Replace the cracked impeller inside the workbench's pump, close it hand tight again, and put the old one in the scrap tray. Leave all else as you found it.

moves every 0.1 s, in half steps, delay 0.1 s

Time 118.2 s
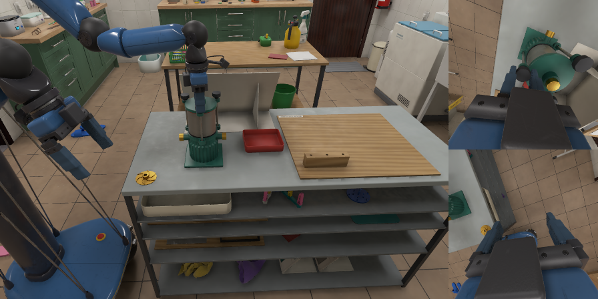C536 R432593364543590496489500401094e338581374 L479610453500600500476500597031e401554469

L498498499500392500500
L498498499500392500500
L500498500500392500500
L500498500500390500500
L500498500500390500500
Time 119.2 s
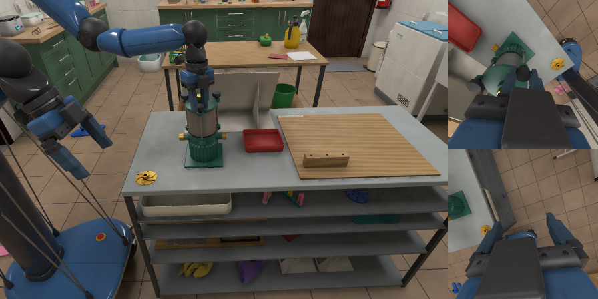C536 R432593364543590496489500401094e338581374 L479610453500600500425500434031e401555469

L503498499500390500500
L503498499500390500500
L503498499500392500500
L502498501500392500500
L502498501500390500500
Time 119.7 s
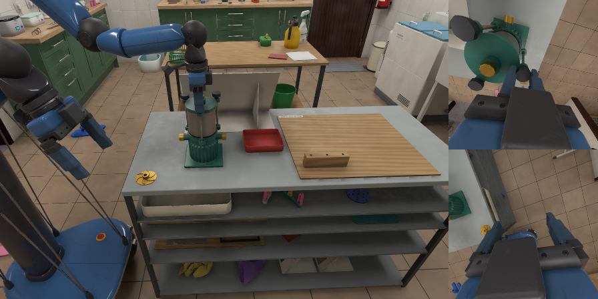C536 R432593364543590496489500401094e338581374 L479610453500600500519500402031e401555469

L502498501500390500500
L502498501500390500500
L502498501500390500500
L502498501500392500500
L501498503500392500500
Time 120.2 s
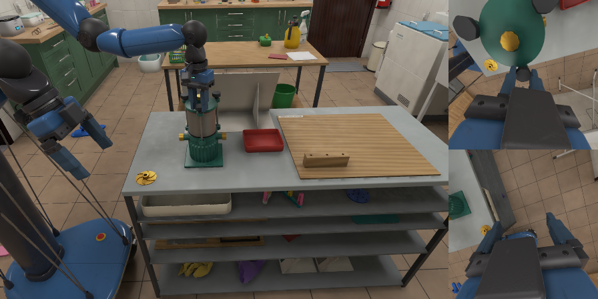C536 R432593364543590496489500401094e338581374 L479609452500600500595500467031e401555469

L501498503500390500500
L501498503500390500500
L501498503500390500500
L501498503500404500500
L499500502500426500500
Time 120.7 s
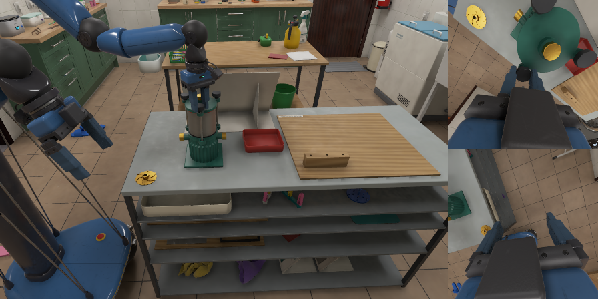C536 R432593364543590496489500401094e338581374 L479609453500600500576500565031e401554469

L499500502500454500500
L499500502500482500500
L499500502500496500500
hold
hold
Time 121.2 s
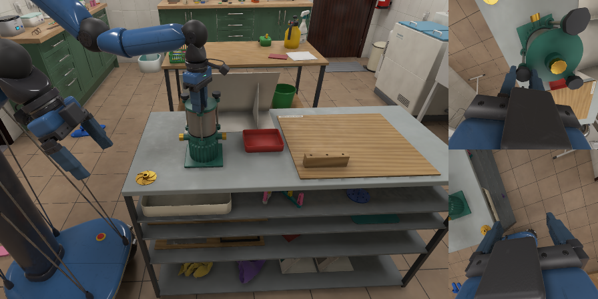C536 R432593364543590496489500401094e338581374 L479609453500600500546500589031e401555469

L499498502500500500514
L499498502500500500513
hold
hold
hold
hold
